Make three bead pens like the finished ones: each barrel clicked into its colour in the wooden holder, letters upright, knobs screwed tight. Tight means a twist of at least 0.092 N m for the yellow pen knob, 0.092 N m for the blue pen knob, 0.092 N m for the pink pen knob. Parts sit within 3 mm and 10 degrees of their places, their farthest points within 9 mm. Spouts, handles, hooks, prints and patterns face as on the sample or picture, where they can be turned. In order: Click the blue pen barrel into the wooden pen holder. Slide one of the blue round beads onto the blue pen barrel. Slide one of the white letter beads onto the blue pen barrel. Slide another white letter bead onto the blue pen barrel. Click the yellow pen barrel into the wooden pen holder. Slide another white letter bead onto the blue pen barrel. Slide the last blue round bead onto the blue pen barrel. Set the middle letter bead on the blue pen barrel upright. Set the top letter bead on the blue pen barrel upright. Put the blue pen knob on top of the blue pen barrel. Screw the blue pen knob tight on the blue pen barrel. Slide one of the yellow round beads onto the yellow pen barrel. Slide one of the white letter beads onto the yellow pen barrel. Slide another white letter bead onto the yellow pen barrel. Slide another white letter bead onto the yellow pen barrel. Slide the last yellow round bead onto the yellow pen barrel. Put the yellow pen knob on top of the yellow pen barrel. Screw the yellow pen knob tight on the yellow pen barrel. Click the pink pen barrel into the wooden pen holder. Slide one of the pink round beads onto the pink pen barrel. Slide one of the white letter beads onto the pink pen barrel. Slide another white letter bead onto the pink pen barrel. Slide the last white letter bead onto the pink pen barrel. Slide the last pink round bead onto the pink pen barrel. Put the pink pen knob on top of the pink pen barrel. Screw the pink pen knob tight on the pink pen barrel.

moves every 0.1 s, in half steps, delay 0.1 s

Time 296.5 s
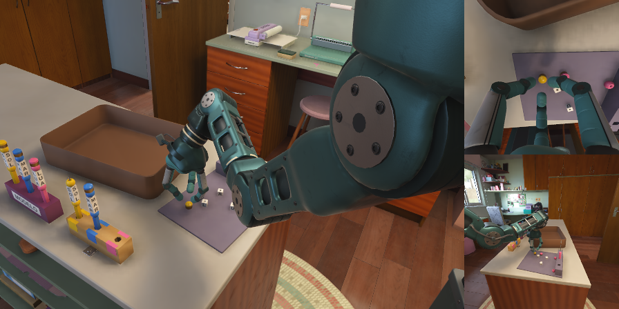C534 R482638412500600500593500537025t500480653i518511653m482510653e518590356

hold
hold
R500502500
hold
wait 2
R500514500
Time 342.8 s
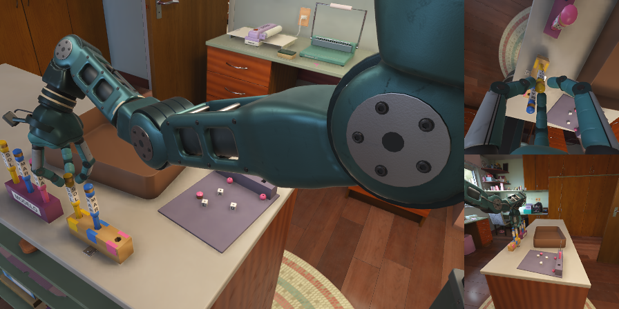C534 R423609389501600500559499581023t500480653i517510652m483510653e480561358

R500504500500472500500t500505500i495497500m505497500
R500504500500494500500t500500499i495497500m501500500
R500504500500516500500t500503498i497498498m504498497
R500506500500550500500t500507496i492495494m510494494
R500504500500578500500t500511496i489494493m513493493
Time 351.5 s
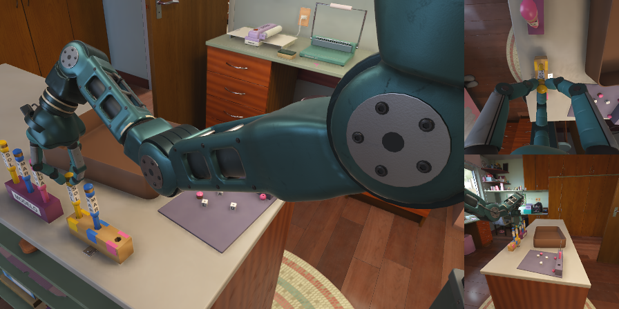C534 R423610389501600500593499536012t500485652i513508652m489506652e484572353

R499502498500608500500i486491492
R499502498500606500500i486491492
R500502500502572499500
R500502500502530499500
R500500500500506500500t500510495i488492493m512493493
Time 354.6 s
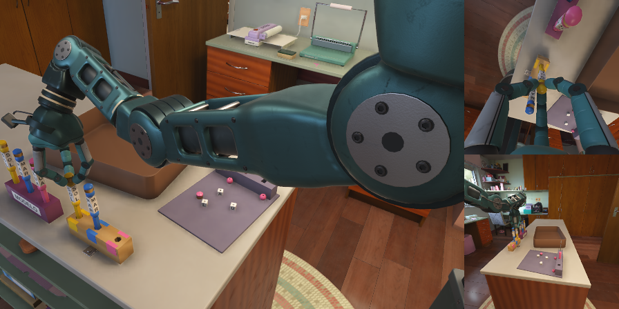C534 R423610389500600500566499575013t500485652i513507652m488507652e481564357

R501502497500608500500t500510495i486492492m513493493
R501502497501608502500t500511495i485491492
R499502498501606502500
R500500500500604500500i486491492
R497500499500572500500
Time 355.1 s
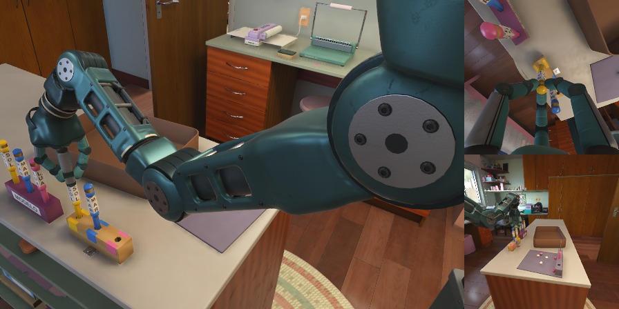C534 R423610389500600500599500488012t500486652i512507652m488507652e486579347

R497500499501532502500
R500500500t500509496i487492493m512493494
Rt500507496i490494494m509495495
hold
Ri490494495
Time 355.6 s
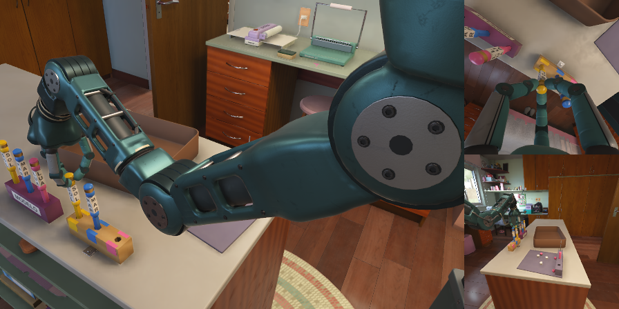C534 R423610389499600500590500456012t500485652i513507652m488507652e486581344

Rt500505498i494496497m505497497
R500498500t500501500i499499500m501499500
R500498500499496498500t500499500i501500500m499500500
R500498500500490500500t500499500i501501500m499501500
R502500499500470500500t500498499i501501499m498501499
R502502499500430500500t500497499i502501499
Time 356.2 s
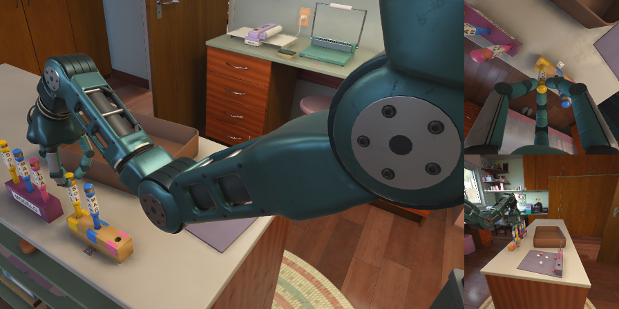C534 R423609389500600500592500461017t500483652i515508653m486508653e485581344

R502502499499400498500t500496500i503502500m497502500
R501502502500386500500t500498500i502501500
R499502503500384500500i502501500
R499502503500386500500
R497502499498402501500
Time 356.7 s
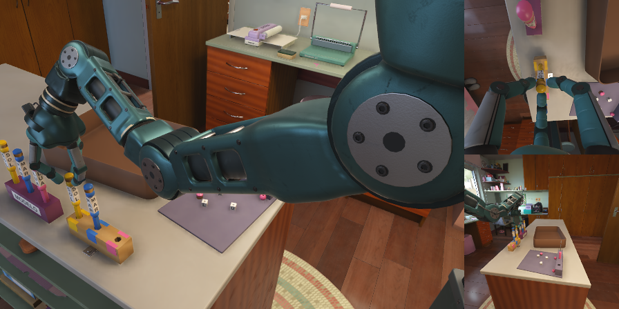C534 R423609389501600501581499559023t500480652i517510652m483510652e483569355

R499502498498446501500
hold
R500502500500498500500
hold
hold
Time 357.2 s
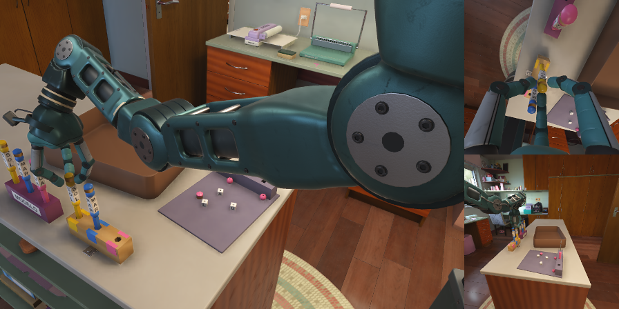C534 R423609389500600500564500577024t500480652i518510652m483510652e481563357

R501502502500474500500t500503501i496498500m504498500
R501502502500450500500t500504501
R500504500500454500500t500504500i496497500m504498500
R500506500500472500500t500506500i495497500m504498500
R500504500500494500500t500505500i499500500m504498500
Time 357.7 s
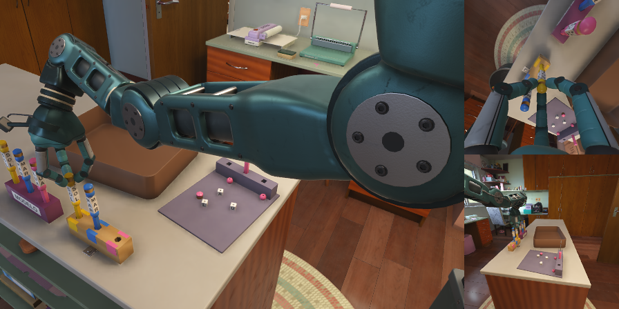C534 R423610389500600500541500591016t500484653i514508653m486508652e478555359

R500502500500516500500t500502499i497498499m502499499
R500504500500552500500t500505496i491495495m508495495
R500504500500582500500t500508495i488493493m511494493
R500504500500600500500
R500502500500604500500t500509496i488493493m511494494
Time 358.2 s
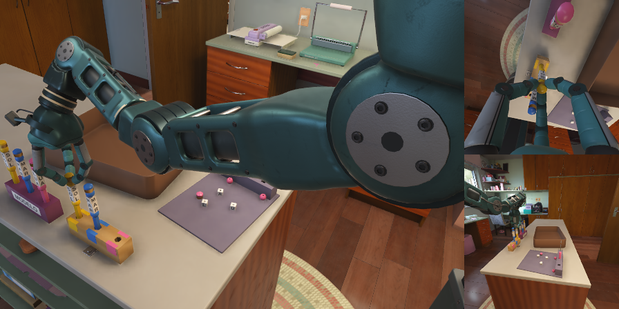C534 R423610389500600500573500568012t500485652i513508652m488507652e481564357

R499502498500606500500t500510495i487492492m512493493
R499502498501608502500t500511495i486492492m513493493
R499502498501608502500
R500500500500606500500
R500500500500572500500
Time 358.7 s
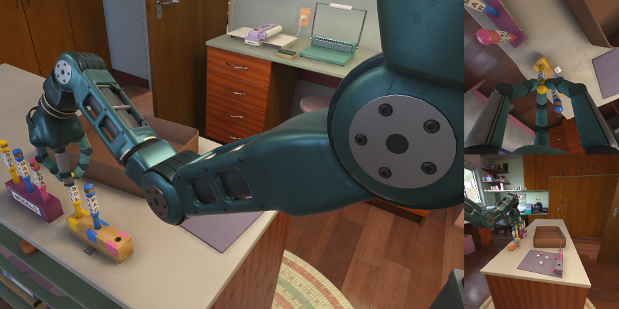C534 R423610389500600500595500469012t500486652i513507652m488507652e486580345

R500500500502532499500t500509496i487493493m511494494
R500500500t500507497i490494495m508495496
Ri489494494m509495495
Rt500509495i487492492m511494493
Rt500510494i485491491m513493492
Rt500510495
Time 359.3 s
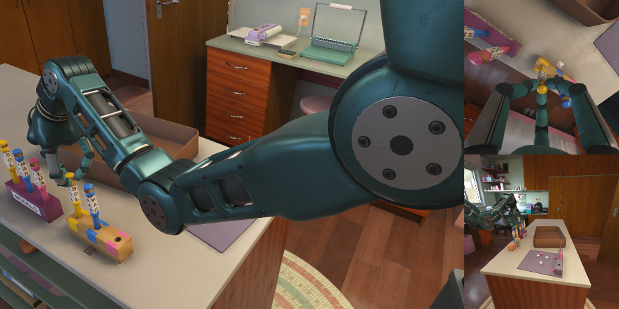C534 R423610389500600500590500456012t500486652i513508652m488507652e485581344

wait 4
Rt500507497i489493494m509496496
Rt500506497i491495495m507496496
Rt500502499i496498498m503498499
Rt500500499i501500500m500500499
Rt500499500m499500500
Rt500499500i501501500m499501500
Rt500498500i502501500m499501500
Rt500496500i503502500m497502500
hold
Rm497502500
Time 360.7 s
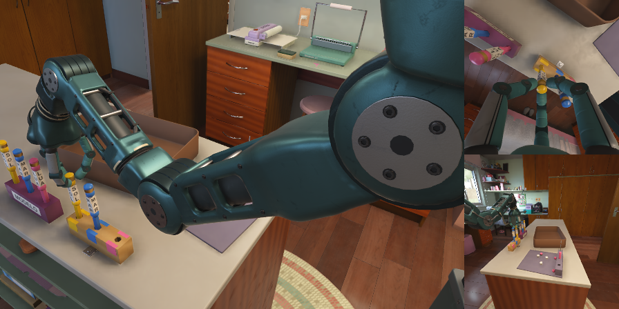C534 R423610389500600500590500456021t500481652i517510653m485509652e485581344

Rt500499500
Rt500499500m498501500
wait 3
R500500500500498500500
R500500500500492500500
R500500500500478500500
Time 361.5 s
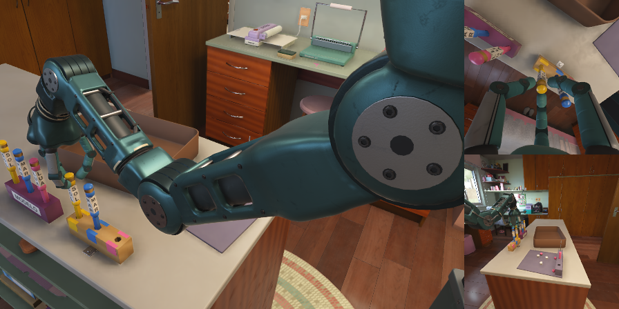C534 R423609389500600500590500457025t500479652i518510653m482510652e485581344

R502502499500442500500
R503502501500408500500
R501502502498390501500
R499502503498386501500
R498502501500384500500
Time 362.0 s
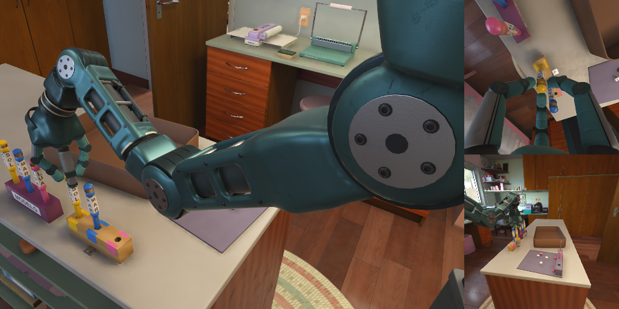C534 R423609389501600500597499525025t500479652i518510653m482510652e485574352

R498500501500392500500
R497500499498430501500
hold
R500502500500496500500
hold
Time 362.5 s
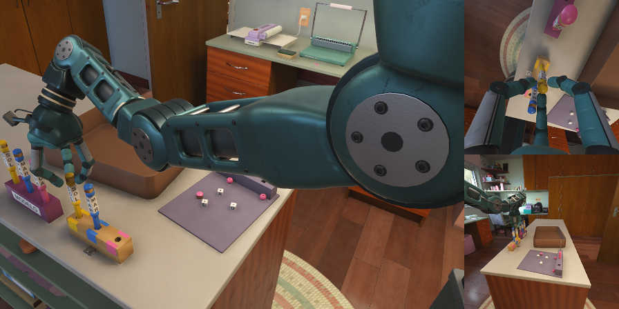C534 R423609389500600500564500577025t500479652i518510653m482510652e481563357

R501502502500496500500t500502500i497498499m502499500
R501504502500474500500t500504500i495497499m504498500
R500504500500454500500t500504500
R500504500500456500500t500504500i496498500m504498500
R500504500500472500500t500504500i501500500m504498500
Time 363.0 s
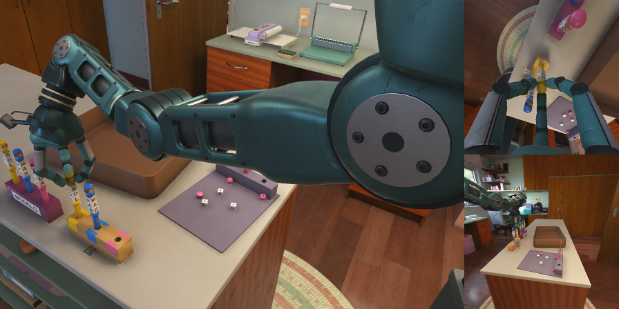C534 R423609389500600500546500589017t500483652i514508652m485509652e478555359

R500504500500494500500t500499500m504498500
R500502500500516500500t500501499i498499499m501499499
R500504500500550500500t500505498i493496497m506497497
R498504501500582500500t500506498i492495497
R500502500500600500500t500507497m506496496
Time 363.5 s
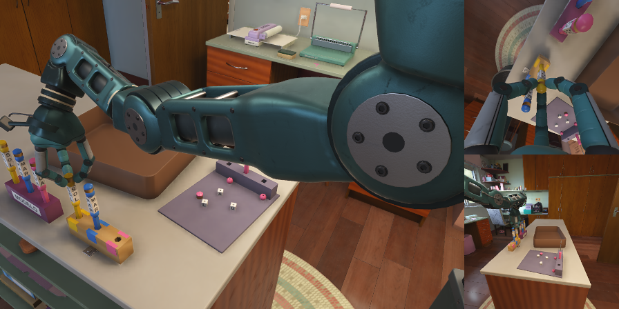C534 R423610389500600500553500585015t500484652i514508652m487507652e479559358

R502502499500606500500t500508497i491495496m508495496
R499502498500606500500t500508496i491494495m508495495
R499502498501608502500
R499502498501608502500m508495495
R499502498500606500500m508495495
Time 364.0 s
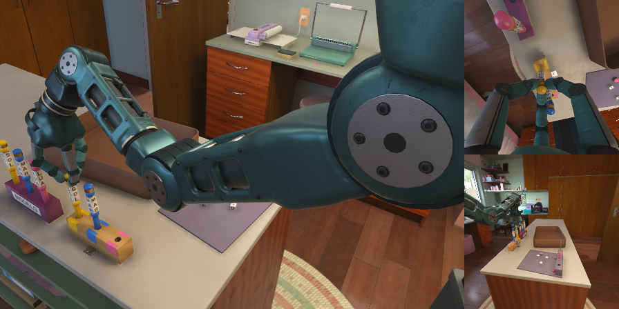C534 R423610389500600500600500507013t500485652i513507652m488507652e486577349

R499500498500572500500i491494495m509494495
R500500500502532499500t500509496i489493494m510493494
Rt500508496i491494495m509494495
Rt500509496i489493494m510493494
R500500500t500510495i488492493m511492493
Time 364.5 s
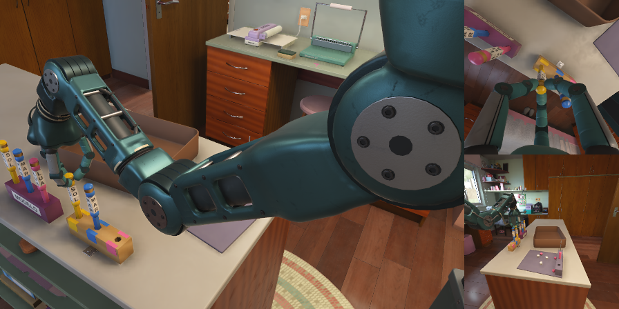C534 R423610389500600500590500456013t500485652i512507652m488507652e485581344

Rt500511495i487492493m512492493
Ri488492493m512492493
Ri488492493m512492493
Ri488492493m512491493
Ri488492493m512491493
Ri488492493m512491493
Ri488492493m511491493
Ri488492493m511491493
Ri488492493m511491493
Ri488492493m511491493
Ri488492493m511491493
Ri488492493m511491493
Ri488492493m511491493
Ri488492493m511491493
Ri488492493m511490493
Rt500507497i493495496m507494496
Rt500501499i499499499m501499499
Rt500499500i501500500m499500500
Rt500499500i501501500m499501500
Rt500498500i501501500m499501500
Rt500498500i502501500m498501500
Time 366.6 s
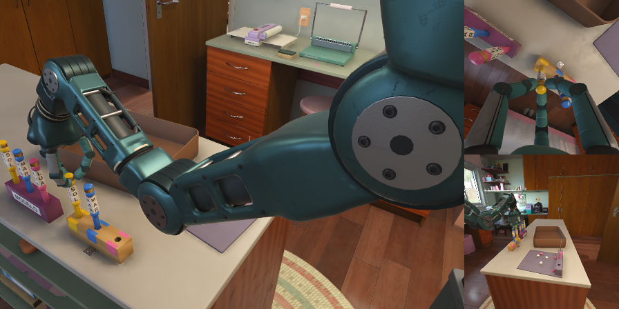C534 R423610389500600501590500457016t500483652i514508652m486508652e485581344

Rt500497500i503502500m497502500
hold
Ri503502500
Rt500499500m498501500
hold
Rt500499500
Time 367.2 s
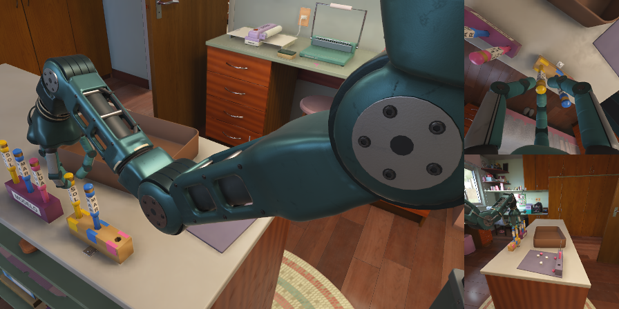C534 R423610389500600501590500456026t500479652i518510652m482511652e485581344

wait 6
Rt500502499i499499499m502499499
R500500500t500505498i494497498m506497498
R500500500500492500500t500501500i499499500m501499500
R500500500500478500500t500503499i496498498m504498498
R500502500500442500500t500498501i503502501m497502501
R500502500500406500500t500498501
R501502502498388501500i503502502m497502502
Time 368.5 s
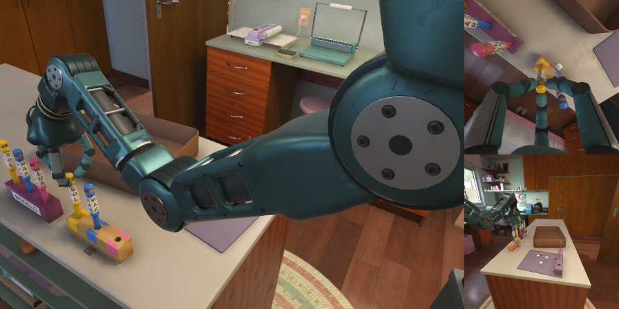C534 R423609389501600501597500475018t500482651i515509651m485509651e486580346

R501500502498394501500
R498500501498432501500
hold
R500502500500496500500
hold
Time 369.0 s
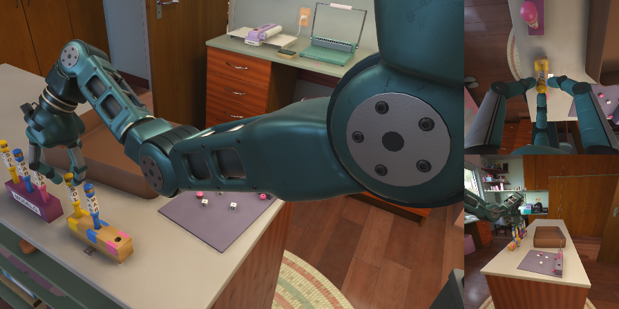C534 R423609389500600500590500544025t500480652i518510652m482510653e484572353

R502504499500494500500t500503500i498499500m503498500
R501504502500458500500t500505500i496497500m505497500
R501502502500424500500t500505500
R498502501500432500500t500501500i495497500m505497500
R500504500500464500500t500499500i495497500m505497500
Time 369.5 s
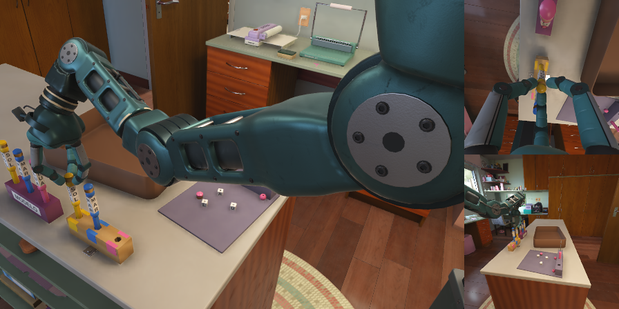C534 R423609389500600500569500572016t500483653i515508653m486508653e481564357

R500504500500498500500i498499500m501500500
R500504500500526500500t500506498i495497497m506497497
R500504500500564500500t500510496i490494493m511494493
R500504500500596500500t500510496i489494493m511493493
R500502500500612500500
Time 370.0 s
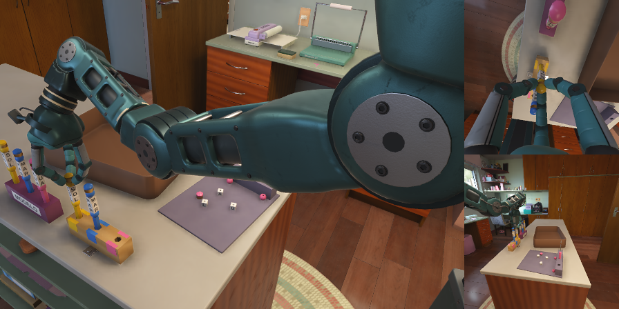C534 R423610389500600500578500563013t500484652i513507652m488507653e483568355

R500502500500614500500i490494495m510495495
R499502498501616502500
R499502498501608502500
R499502498501570502500
Rt500510495i490494494m511494493
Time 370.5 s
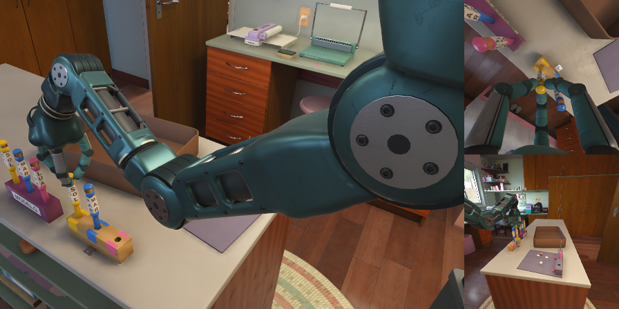C534 R423610389500600500595500468012t500484653i512507652m488507652e486581345

Rt500511495i488494494m512494493
Rt500512494i487493493m513493492
hold
hold
hold
hold
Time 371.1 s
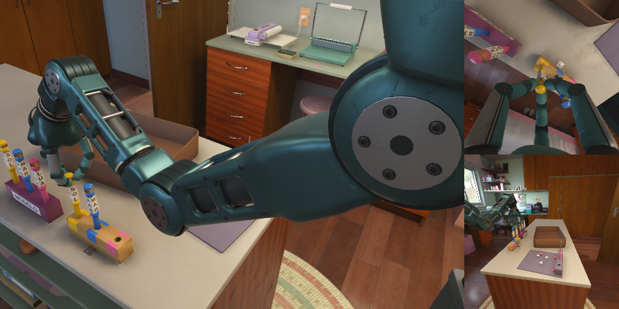C534 R423610389500600500590501457012t500484653i512507652m489506652e486581344

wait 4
Rt500510495i491495495m509495495
Rt500503499i497498499m503498499
Rt500499500i501500500m499500500
Rt500499500
Rt500498499i501501499m499501499
R498502501t500498499i502501499m498501499
Rt500496500i505503500m495503500
Rt500497500m494503500
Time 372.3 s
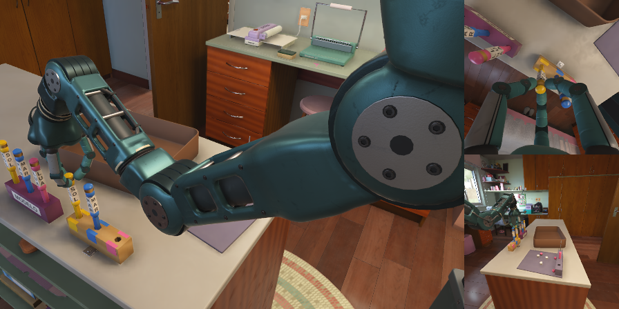C534 R423610389499600500590501457018t500481652i514508651m486508652e485581344

Rt500499500
Rm498501500
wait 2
R502500499t500501500i499499500m501499500
Rt500505498i494497498m505497498
R500500500499492498500t500501500i499499500m501500500
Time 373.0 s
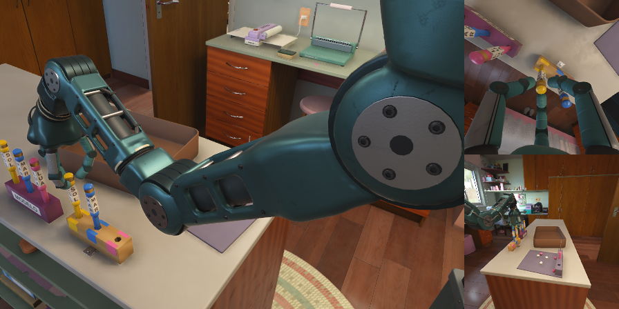C534 R423609389499600500590501457025t500479652i517510652m482510652e486581344

R500502500499478498500i501501501
R500502500500442500500t500498501
R500502500500416500500
R501500502500436500500
R501500502501474502500
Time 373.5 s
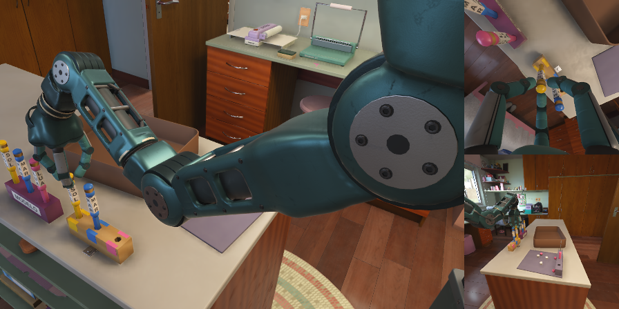C534 R423609389500600500600500499024t500480652i517510653m483510652e486578349

hold
R499502498500500500500
R500502500499494498500t500502500i497498500m501499501
R500504500499458498500t500505500i495497500m503498501
R501504502500424500500m504498500
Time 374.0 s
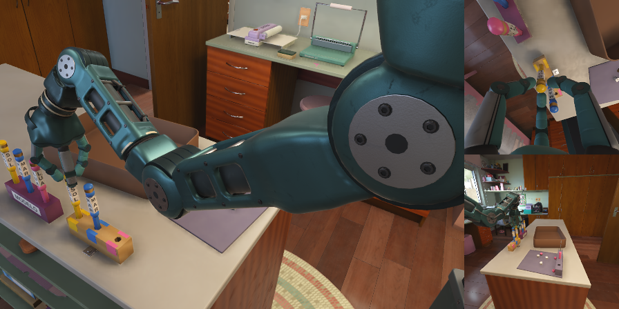C534 R423609389501600500600499509022t500481652i516509653m483510652e485576350

R499504503500432500500t500505500i495497500m505497500
R500504500498464501500t500499500i499499500m505497500
R499504498498498501500m505497500
R501504497500526500500t500505498i493496497m505497497
R500504500500564500500t500510496i488493494m509495494
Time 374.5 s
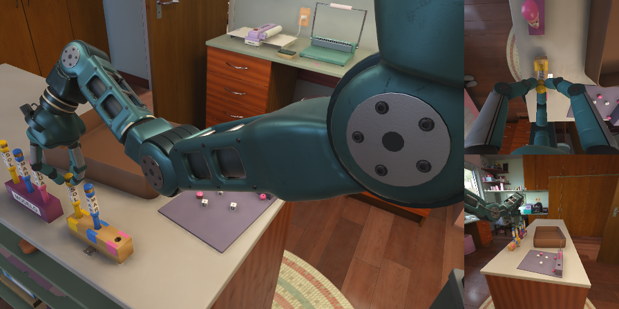C534 R423610389500600500591500542015t500482653i513508653m488507653e485573352

R498504501500596500500t500513494i485491491m512493491
R500502500500612500500t500510496i490494494m509495494
R500502500503608501500t500510496i488493493m510494494
R498502501503570501500t500511495i486492492m512493493
Rt500512494i485492491m514492492
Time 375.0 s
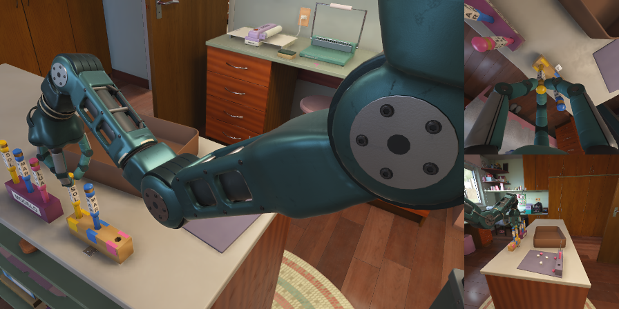C534 R423610389500600500595500467013t500484653i512507653m488507652e486581345

R500502500i485492491
Ri485492491
Ri485492491
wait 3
Ri485493491
Ri484493491
Ri484493491
Ri484493491m513493492
Rt500509496i488495494m510495495
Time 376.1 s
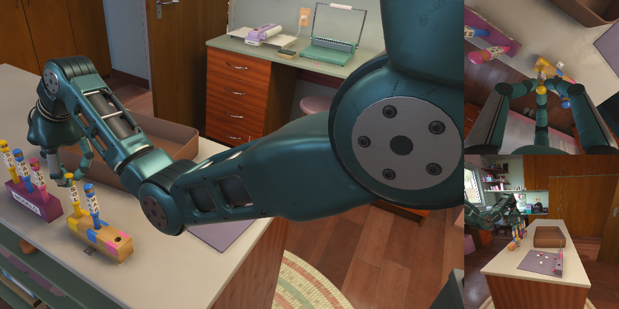C534 R423610389500600501590500457012t500485652i512507652m488507652e485581344

Rt500503498i496498498m504498498
Rt500499500i501500500m499500500
Rt500499500i501501500
Rt500498500i502501500m499501500
Rt500498500i502501500m498501500
Rt500496500i505503500m496502500
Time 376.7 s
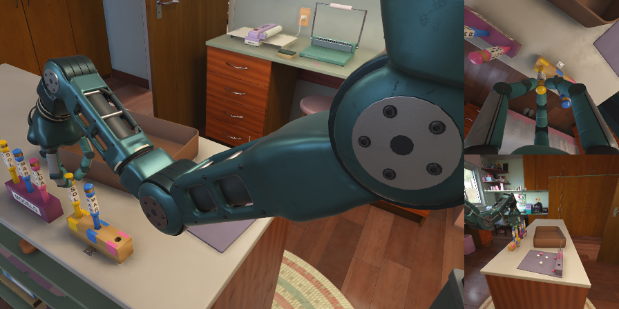C534 R423610389500600501590500457016t500482653i513508653m486508652e485581344

Rt500497500
hold
hold
hold
hold
R500508500500498500500t500497500i502501500m497502500
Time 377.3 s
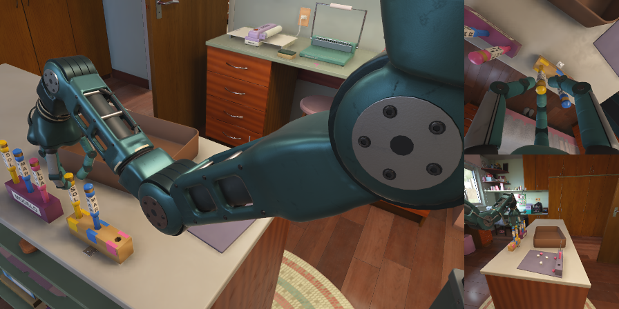C534 R423610389500600501590500457026t500479652i518511653m482510652e485581344

R497516499498494501500
R499534498
R500550500500498500500
R500562500
R500564500
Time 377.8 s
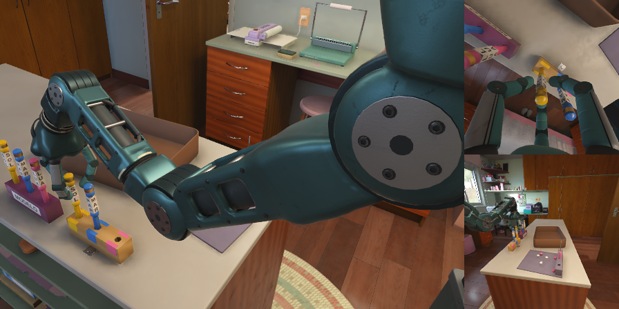C534 R423619389500600500591500459031t500476652i520512653m479512652e487584343

R500558500
R500548500
R500534500
R500520500
R500510500
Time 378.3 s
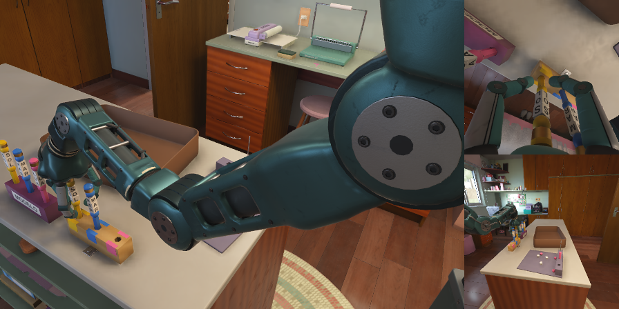C534 R423630389500600500591500459031t500476652i520512653m479512652e489586341

hold
hold
Rt500503500i497498500m502499500
Rt500505500i495497500m504498500
Rt500505500i495497500m504498500
Rt500505500i495497499m504497500
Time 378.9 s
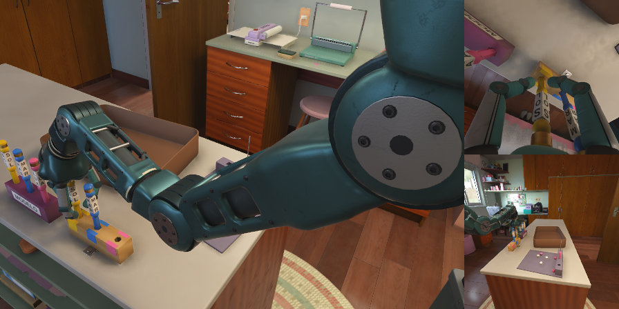C534 R423630389500600500591500459023t500480652i516509653m482510653e489586341

Rt500505500i495497499m504497500
Rt500505500i495497500m504497500
Rt500505500i496498500m505497500
Rt500505500i498499500m505497500
Rt500500499i500500499m505497500
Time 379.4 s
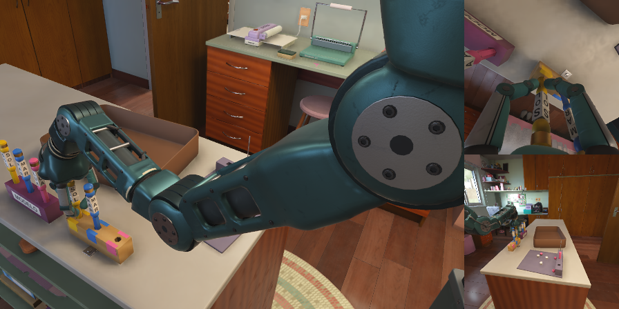C534 R423630389500600500591500459011t500486653i512507653m488507653e489586341

Rt500502499i497498499m502499499
Rt500511494i486492492m512493492
Rt500518491i478487486m519489486
Rt500518490m520489486
R500508500500498500500t500518490i478487485m520488486
R500512500500496500500t500520488i476486482m523487483
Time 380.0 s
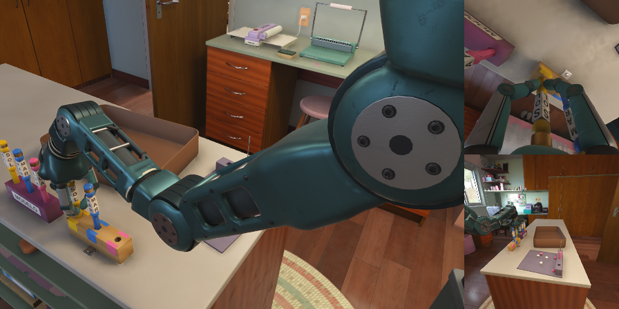C534 R423630389500600500591500459007t500488652i510506652m490506652e489586341

R500512500500490500500t500522487i473484479m525485481
R500512500500482500500m526485480
R500512500499472498500i473484479
R500512500499468498500i473484479
R500512500497474499500
